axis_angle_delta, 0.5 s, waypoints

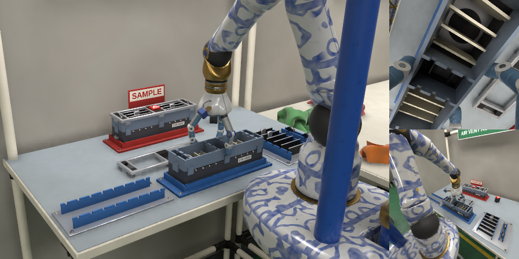R 373 85 87, 0 0 -100, 100 0 0, 88, tips 0 -61 147, 40 26 146, -40 25 146. Base. Camera -478 807 563, 74 -57 -37, -60 -80 2

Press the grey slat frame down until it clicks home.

position: 0.0 0.0 0.0; rotation: 0.10 0.96 0.28 0.1; gripper: 12.0; thumb: 0.0 -1.0 0.0; index: 1.8 0.8 0.0; middle: -1.7 0.8 0.0
base: 0.0 0.0 0.0
